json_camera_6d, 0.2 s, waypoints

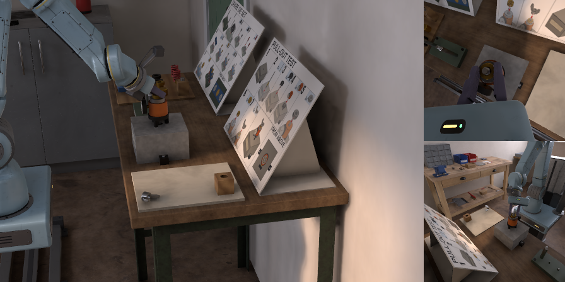R -137 -125 1851, 58 33 75, 69 28 -66, 26. Camera 801, -2 -91 -40
{"arm": {"position": [-0.137, -0.125, 1.851], "rotation": [0.427, -0.902, 0.064, 0.694, 0.281, -0.663], "gripper": 0.026}}

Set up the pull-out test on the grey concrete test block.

{"arm": {"position": [-0.137, -0.125, 1.851], "rotation": [0.427, -0.902, 0.065, 0.692, 0.280, -0.665], "gripper": 0.000}}
